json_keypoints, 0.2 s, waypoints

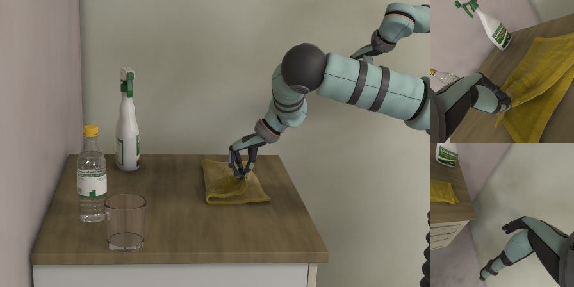R 503 11 246, 0 0 -100, 100 0 0, 81, tips 13 -10 103, 18 89 104, 3 90 105. L 519 386 56, 2 2 -100, -71 -70 -3, 0, tips 11 -32 105, 18 -39 104, 3 -40 105. Camera -690 1369 627, 76 -57 -30, -59 -81 3
{"right": {"points": [503.7, 11.5, 365.7, 453.1, 11.3, 245.8, 553.7, 11.3, 245.5], "thumb": [12.6, -10.3, 103.3], "index": [17.8, 89.0, 104.3], "middle": [3.4, 89.6, 105.3]}, "left": {"points": [515.8, 384.0, 176.1, 511.5, 379.2, 55.8, 525.7, 393.3, 56.4], "thumb": [11.1, -31.6, 105.1], "index": [17.9, -39.1, 104.5], "middle": [3.2, -39.9, 104.6]}}

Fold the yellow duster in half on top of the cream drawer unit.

{"right": {"points": [503.5, 11.6, 365.7, 453.1, 11.6, 245.8, 553.7, 11.6, 245.7]}, "left": {"points": [505.2, 368.4, 176.8, 500.7, 361.6, 56.7, 512.7, 377.5, 57.0], "thumb": [17.2, -66.4, 86.1], "index": [14.8, -19.4, 93.2], "middle": [4.3, -30.2, 98.8]}}
